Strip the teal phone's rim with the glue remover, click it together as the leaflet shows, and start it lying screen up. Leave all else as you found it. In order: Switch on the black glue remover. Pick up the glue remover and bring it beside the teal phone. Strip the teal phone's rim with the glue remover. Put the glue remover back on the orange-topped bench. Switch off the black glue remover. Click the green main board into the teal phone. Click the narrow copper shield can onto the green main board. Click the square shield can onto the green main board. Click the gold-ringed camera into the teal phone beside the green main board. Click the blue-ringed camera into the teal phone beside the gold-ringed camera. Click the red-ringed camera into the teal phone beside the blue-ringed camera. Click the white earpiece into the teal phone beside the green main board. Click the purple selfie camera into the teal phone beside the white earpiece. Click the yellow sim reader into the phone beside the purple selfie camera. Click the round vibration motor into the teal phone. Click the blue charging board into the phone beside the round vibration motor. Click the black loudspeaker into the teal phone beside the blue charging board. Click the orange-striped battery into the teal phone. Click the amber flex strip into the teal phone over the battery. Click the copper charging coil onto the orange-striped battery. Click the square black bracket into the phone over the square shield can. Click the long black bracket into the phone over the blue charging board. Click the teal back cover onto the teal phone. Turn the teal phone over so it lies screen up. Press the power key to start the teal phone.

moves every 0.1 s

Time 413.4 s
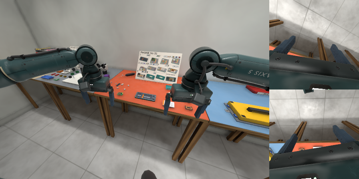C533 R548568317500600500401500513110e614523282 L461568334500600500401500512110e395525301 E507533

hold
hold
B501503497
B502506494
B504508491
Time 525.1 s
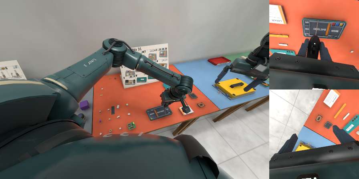C547 R623584331500600500412500548110e613534257 L549620329497597525401500485033e482543334 E528547

hold
hold
hold
hold
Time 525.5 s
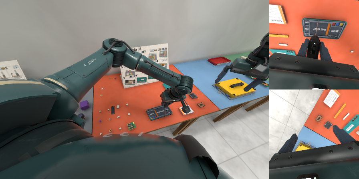C547 R623584331500600500412500548110e613534257 L549620329497597525401500485033e482543334 E528547

hold
hold
hold
hold
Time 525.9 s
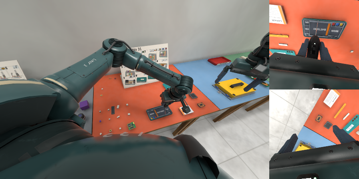C547 R623584331500600500412500548110e613534257 L549620329497597525401500485033e482543334 E528547

hold
hold
hold
hold
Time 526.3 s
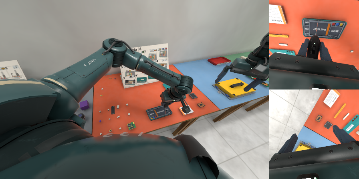C547 R623584331500600500412500548110e613534257 L549620329497597525401500485033e482543334 E528547

hold
hold
hold
hold
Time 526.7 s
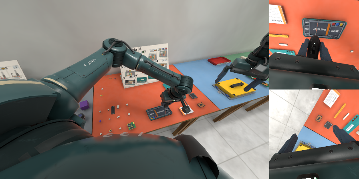C547 R623584331500600500412500548110e613534257 L549620329497597525401500485033e482543334 E528547

hold
L499494501
L497489501
L490485503496499499500
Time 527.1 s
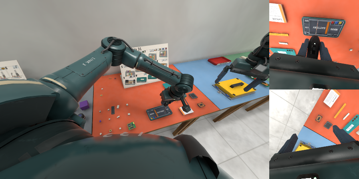C547 R623584331500600500412500548110e613534257 L548617329496597525401500485033e481542334 E528547

L482486504491499498500
L473488507486499498500
L467493508483499498500
L464497508481498497500
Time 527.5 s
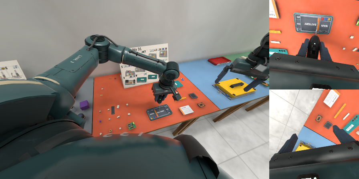C547 R623584331500600500412500548110e613534257 L536613332499600504401500483033e466542338 E528547

L462499508481498497500e451505505
L462502509481499497500
L464504509482499497500
L465510508482499497500
